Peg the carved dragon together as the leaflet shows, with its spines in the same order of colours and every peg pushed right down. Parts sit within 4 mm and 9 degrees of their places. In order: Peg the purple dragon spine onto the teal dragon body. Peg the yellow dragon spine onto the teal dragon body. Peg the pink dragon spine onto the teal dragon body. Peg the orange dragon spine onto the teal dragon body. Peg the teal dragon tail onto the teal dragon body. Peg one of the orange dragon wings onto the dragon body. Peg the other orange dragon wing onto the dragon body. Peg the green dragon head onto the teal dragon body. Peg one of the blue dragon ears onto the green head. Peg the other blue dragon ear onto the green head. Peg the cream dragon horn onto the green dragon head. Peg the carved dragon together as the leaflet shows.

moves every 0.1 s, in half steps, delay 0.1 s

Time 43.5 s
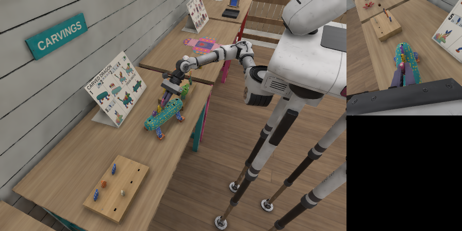C545 R488687460452570447425500567007e601638521

R500512500
R500512500
R500512500
R500512500
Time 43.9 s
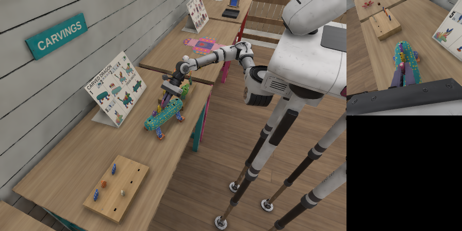C545 R488689460452570447425500567007e601640521

R500512500
R500512500
R500512498
R500500500
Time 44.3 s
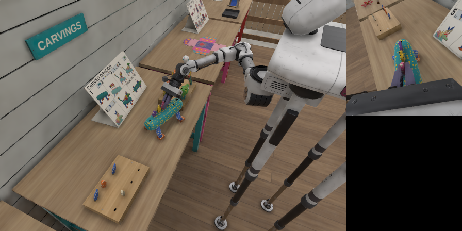C545 R488691460452570447425500567007e600641521

hold
hold
hold
hold
hold
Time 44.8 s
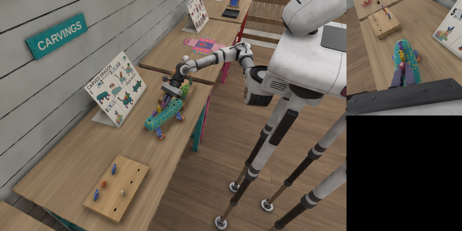C545 R488691460452570447426500567007e600640521

R500500500500500500527
hold
hold
hold
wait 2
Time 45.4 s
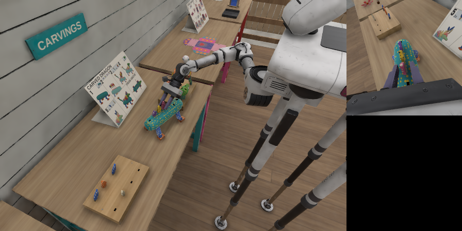C545 R488691460452570447426500567034e600640521

R500498498
R495482495
R490460489
R479440477
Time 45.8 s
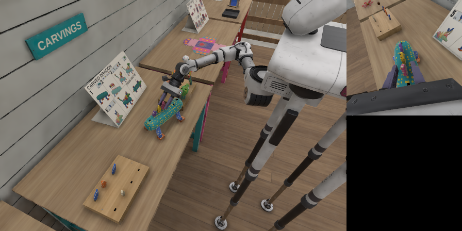C545 R487688459452570447426500567034e599638521

R466428460500498502500
R453446438500494502500
R446472421500492502500
R443502411500492500500
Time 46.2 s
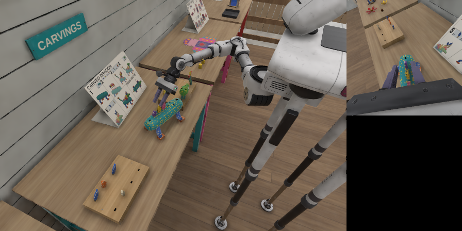C545 R478677447454570446423499564034e586631520

R445518409500492500500
R447528409500492500500
R447530409500490502500
R447530409500490502500
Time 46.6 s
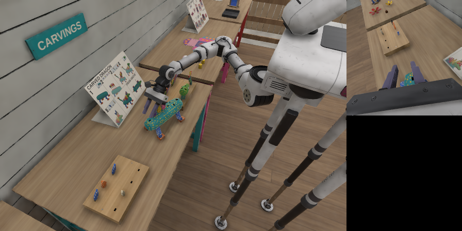C545 R467681428457570443419499559034e565630514

R447528411500490500500
R447528411498490500500
R447530411498490500500
R447532409500492500500
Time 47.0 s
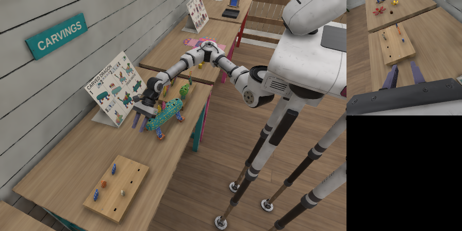C545 R456687410462570439415500553034e545634504

R447532409500492502500
R447532411500492502500
R447532413500490500500
R447534411500490500500
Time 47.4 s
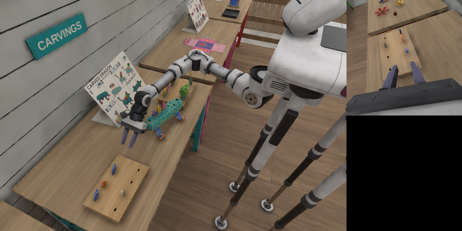C545 R444694391466570437412500547034e529640490

R447536411498492500500
R449540412498494502500
R450544416500494502500
R453546422
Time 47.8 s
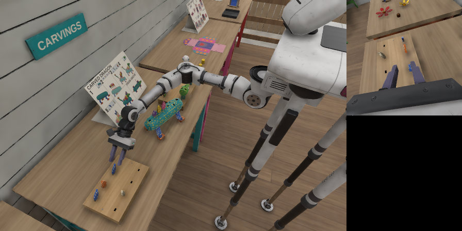C545 R434702373470569434409500542034e517648472

R457544427500496500500
R465538440
R471532454
R477524465500500502500
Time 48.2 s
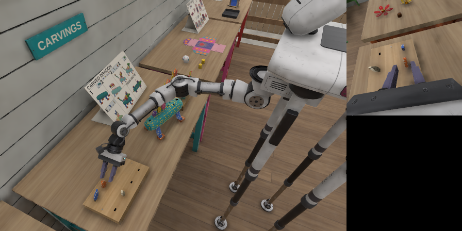C545 R426710360472570434408501540034e511655455

R482520472
R488514486
R495510495
R500506500
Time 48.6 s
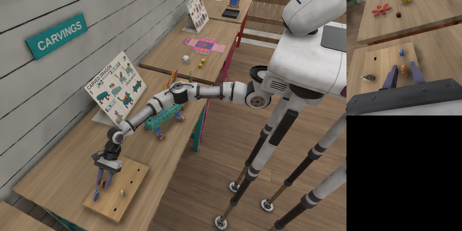C545 R424714356472570434408500540034e510658450

R500504500
R500504502
hold
hold
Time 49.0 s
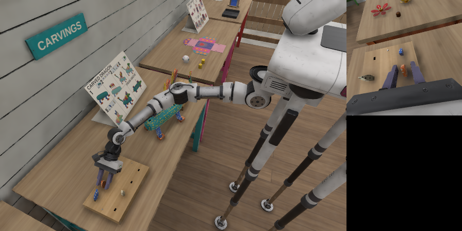C545 R424715356472569434408500540034e510658450

hold
R500500500500500500466
hold
R502500498
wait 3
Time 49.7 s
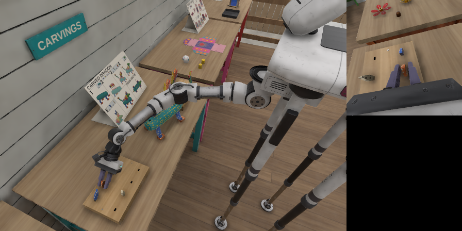C545 R424715356472569434408500540008e510658450

hold
hold
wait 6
R500472500
R503444506
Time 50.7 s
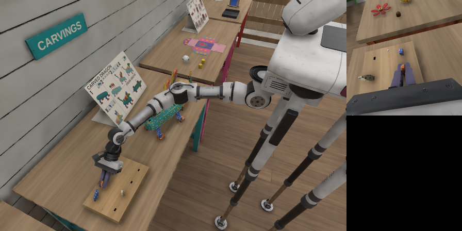C545 R424714356471570434408500540007e510657450

R524436529500502500500
R546448554500504498500
R561460576500504498500
R568466583500504498500e546452611
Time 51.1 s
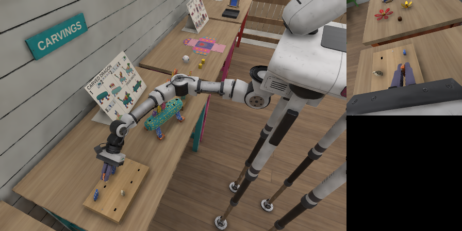C545 R430702363470569434409500542007e514648465

R571472589500506498500e552452608
R571472589500508498500e559454599
R570474591500508498500e566456594
R568472591500508498500e571458587
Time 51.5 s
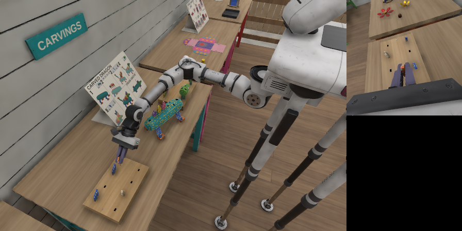C545 R445696381467569436411500546007e526638486

R568472591500508498500
R568474591500508498500
R568476591502508498500
R566476592502508500500
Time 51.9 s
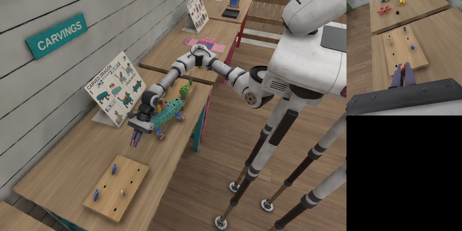C545 R459690399464570438414501551007e543630502

R566476592500510500500
R566478594500510498500
R568478593500510498500
R566478592500508498500
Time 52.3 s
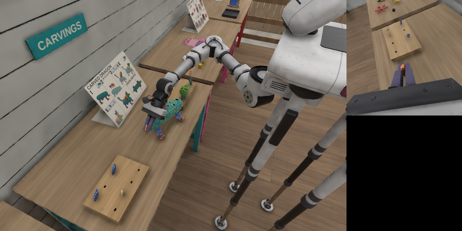C545 R473686418460570441418501557007e565626513

R566478592500508500500
R566480592500508500500
R566482594500508500500
R562482596498508500500
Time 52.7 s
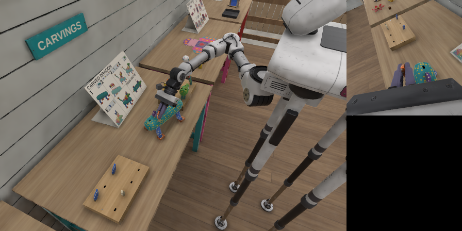C545 R486682437456570444422501562007e590628519

R550488596498506500500
R536494594500506500500
R514500583500504502500
R498506569
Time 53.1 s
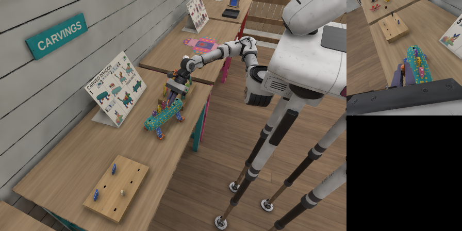C545 R496679456453570446425500566007e609634520

R485510551
R483510537
R489510520
R495510507
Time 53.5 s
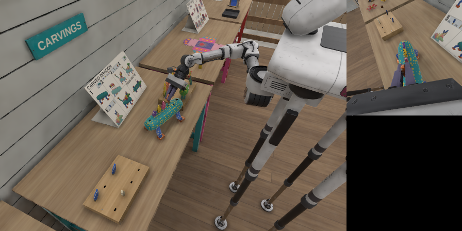C545 R494681466452569446425500566007e609638520

R498510500
R500508500
R500506500
hold
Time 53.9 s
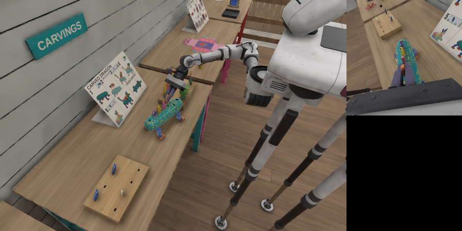C545 R493683466452569446425500566007e609639520

hold
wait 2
R500502500
R500504500
R500506500
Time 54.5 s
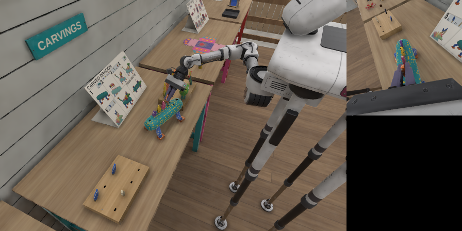C545 R493684466452569446425500566007e609639520

R500506502
R500508502
R500510500
R500512500
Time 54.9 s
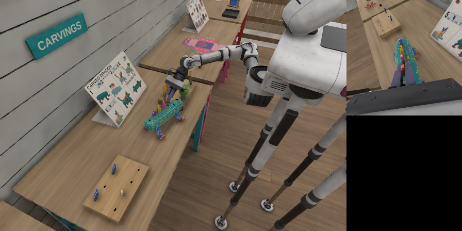C545 R493685467452569446425500566007e609640520

R500512500
R500512500
R500512500
R500512500
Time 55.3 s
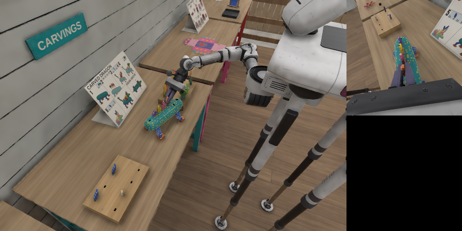C545 R493688467452569446425500566007e608641520

R500512500
R500512500
R500510500
R500510500
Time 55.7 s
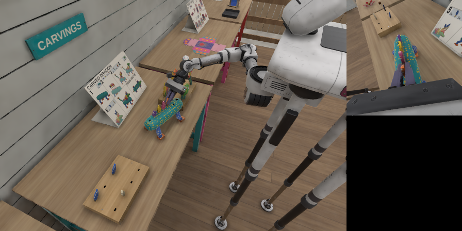C545 R493690467452569446425500566007e608642520

R500512500
R500512500
R500514500
R500500500
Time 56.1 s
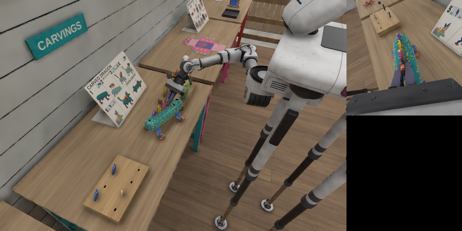C545 R493691467452569446425500566007e609643520

hold
hold
hold
hold
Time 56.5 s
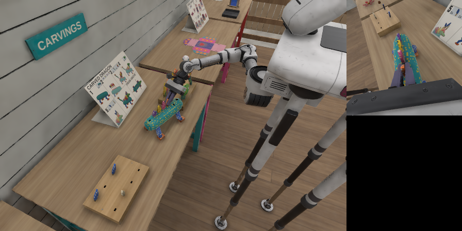C545 R493691467452569446425500566007e608643520

hold
R500500500500500500527
hold
hold
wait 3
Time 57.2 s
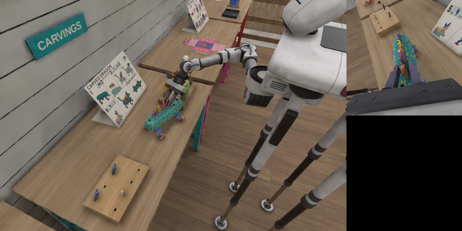C545 R493691467452569446425500566034e608643520

R505498509
R518492526
R533486550502498500500
R547482572502494498500
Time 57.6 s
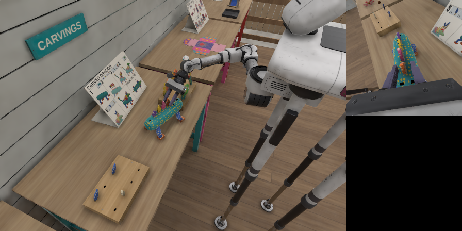C545 R496690470452570446425500566034e613643520

R553482589503490495500
R554484597503488495500
R553484600505486495500
R553486600505486495500
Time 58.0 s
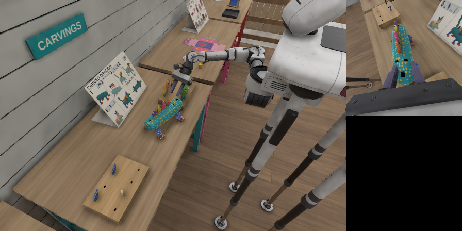C545 R507687488457572445421500561034e622645517

R553490600505486495500
R553492600505484495500
R553496602505484495500
R555498601505484495500
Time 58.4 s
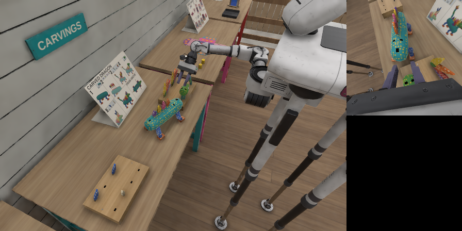C545 R518684509465575444415500552034e625644517

R553502602505486495500
R551508604505486495500e485488506
R545520601506488497500e479490507
R539530591506490497500e477500507
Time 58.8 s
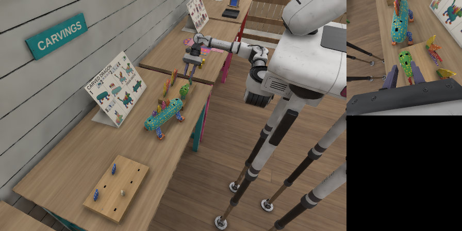C545 R529685529473578443410500544034e622643518

R533536578506492497500
R527534565506494497500
R519530550
R516524538
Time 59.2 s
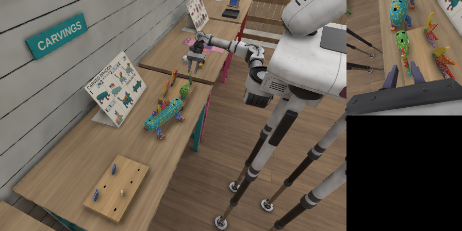C545 R536692544476580444408500539034e618645519

R510518525
R504512512
R500508502
R500506500
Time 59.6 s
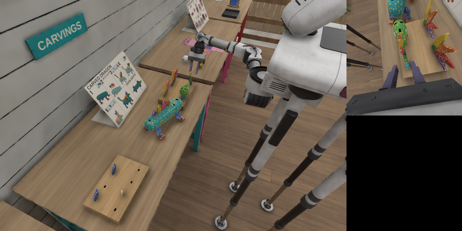C545 R537695549476580445408500539034e616646519

hold
hold
hold
hold
R495518495
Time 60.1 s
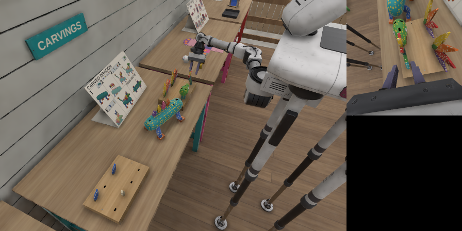C545 R537696549476580445408500539034e616646519

R490538487
R487556482
R485560482
R488554484
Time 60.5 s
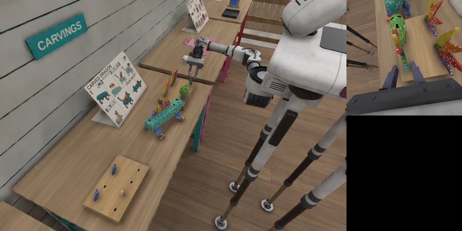C545 R535706546477580445408500539034e616652519

R490540489
R495524495
R498512498
R500506500
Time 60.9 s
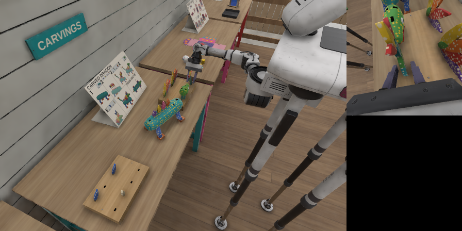C545 R534712544477580445408500539034e615655518

R500504500
hold
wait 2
R502500498500500500466
R504500497
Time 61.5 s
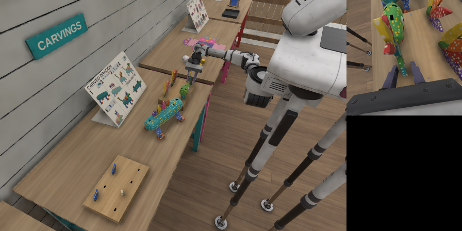C545 R534712544476580445408500539034e616655518

hold
hold
hold
hold
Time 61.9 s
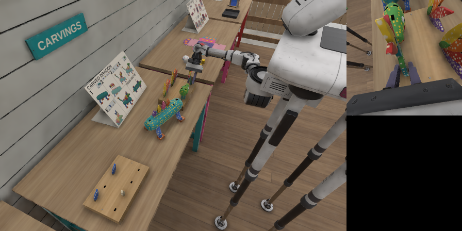C545 R534712544476580445408500539012e616655518

hold
R500484500
R500468500
R500448500
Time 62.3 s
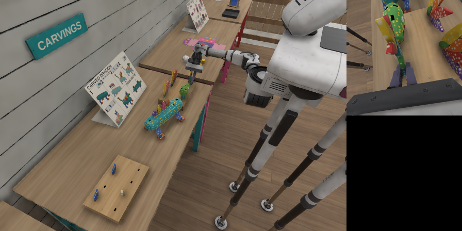C545 R534711544476580445408500539011e616654518

R500438498
R496426484
R487418467500502500500
R478420445500504500500e520456497
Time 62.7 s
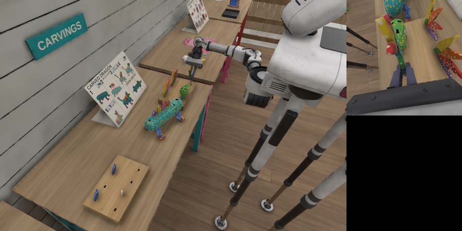C545 R533697542476580445408500540011e618647518

R472426429500506500500
R468436418500506498500
R465444412500508498500
R462456406498508498500
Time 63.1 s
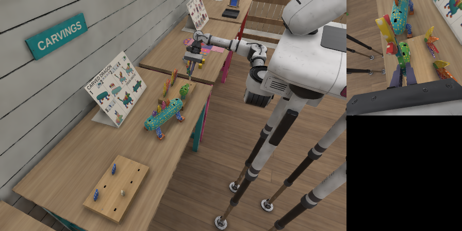C545 R527682527475581447410501543011e622639517

R462466402498510500500
R460478401496510501500e502478498
R458486401496510501500e494482501
R457492399496510499500e484484502
